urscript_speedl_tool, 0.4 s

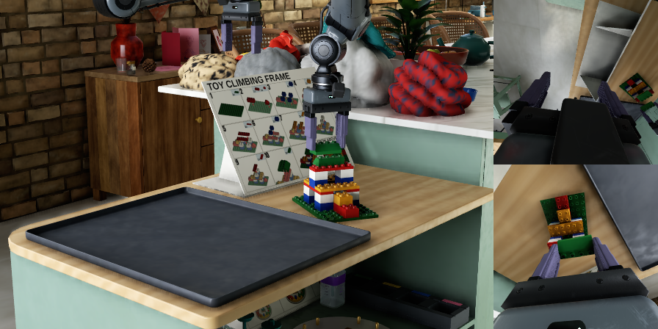R 174 384 1785, 0 100 0, -94 0 -35, 62. L -15 214 2214, 0 100 0, 74 0 -68, 94. Base. Camera 540, 0 24 97, 100 0 0

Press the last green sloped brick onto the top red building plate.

speedl(in_tool([-0.010, -0.057, 0.022, 0.00, 0.01, 0.07]), a=5) # right
rq_move(113) # right
speedl(in_tool([0.000, 0.000, 0.000, 0.00, 0.00, 0.00]), a=5) # left
rq_move(0) # left
set_base([0.000, 0.000, 0.000])
